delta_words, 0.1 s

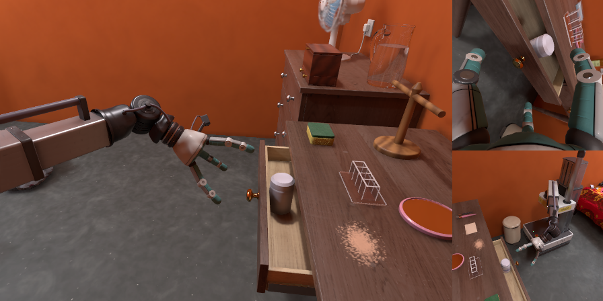R 17 392 600, 83 56 -9, 18 -41 -89, 142, tips 0 -81 147, 71 41 147, -70 41 147. Camera 388, 1 48 87, 100 -2 0

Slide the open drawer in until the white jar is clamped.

R left 8 up 1 away 1 tipaway 0 close 1t500500500i500500500m500500500
